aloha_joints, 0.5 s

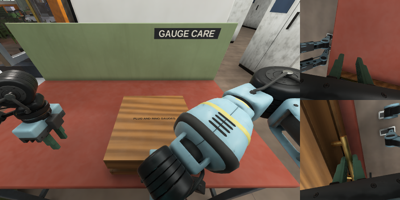R joints 117 11 -101 137 -106 87 36, 285 -22 98, 25 1 -97, -97 0 -25, 14. L joints 124 69 -97 126 -80 94 -32, 370 312 160, -9 -1 -100, 100 2 -9, 29. Torso joints 447. Base. Head 0 41. Camera 175 0 518, 75 0 -66, 0 -100 0
[2.156, 1.212, -1.688, 2.196, -1.388, 1.633, -0.566, 0.27, 2.048, 0.194, -1.765, 2.384, -1.848, 1.526, 0.636, 0.12, 0.447, 0.000, 0.000, 0.000, -0.001, 0.720]

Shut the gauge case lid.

[2.156, 1.212, -1.688, 2.196, -1.388, 1.633, -0.566, 0.27, 2.021, 0.197, -1.787, 2.370, -1.862, 1.511, 0.624, 0.00, 0.447, 0.000, 0.000, 0.000, 0.001, 0.720]
